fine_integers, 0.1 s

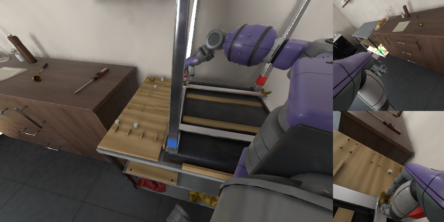R 446 -527 104, 1 0 -100, 97 23 0, 5, tips 16 32 124, 16 58 125, 6 45 63, -10 43 56. L 434 408 466, 0 0 -100, -100 0 0, 96, tips 15 12 123, 21 -106 124, 4 -106 125, -13 -107 122. Base. Head -50 45. Camera 179 -62 409, 45 -54 -71, -77 -64 0
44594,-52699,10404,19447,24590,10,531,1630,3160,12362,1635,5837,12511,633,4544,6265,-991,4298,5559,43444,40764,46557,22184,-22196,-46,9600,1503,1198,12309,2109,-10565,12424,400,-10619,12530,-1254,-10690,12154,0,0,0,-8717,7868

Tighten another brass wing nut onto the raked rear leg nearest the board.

44533,-52669,11041,19269,24377,-375,477,1675,3103,12366,1636,5854,12521,630,4546,6256,-989,4302,5552,43459,40763,46554,22184,-22195,-47,9600,1503,1198,12309,2109,-10565,12424,400,-10618,12530,-1254,-10690,12154,-8,-3,-1,-8714,7867
